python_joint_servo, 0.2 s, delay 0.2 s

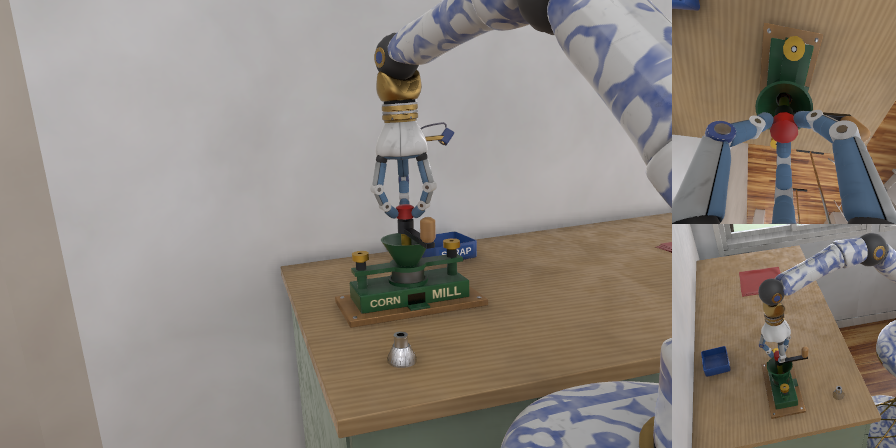R joints 1 41 19 63 -13 77 -143, 622 92 178, 0 0 -100, -94 34 0, 27, tips 0 -23 147, 20 10 147, -17 10 147. Torso joints 578. Base. Camera -213 364 369, 96 -17 -23, -19 -98 -8
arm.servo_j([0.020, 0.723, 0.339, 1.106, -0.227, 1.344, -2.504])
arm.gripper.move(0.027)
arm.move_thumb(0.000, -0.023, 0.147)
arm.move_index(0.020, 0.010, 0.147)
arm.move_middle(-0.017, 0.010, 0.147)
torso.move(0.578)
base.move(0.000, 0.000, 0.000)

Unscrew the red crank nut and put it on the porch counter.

arm.servo_j([-0.028, 0.717, 0.249, 1.098, -0.166, 1.351, -2.087])
arm.gripper.move(0.037)
arm.move_thumb(0.000, -0.028, 0.146)
arm.move_index(0.025, 0.012, 0.146)
arm.move_middle(-0.023, 0.014, 0.146)
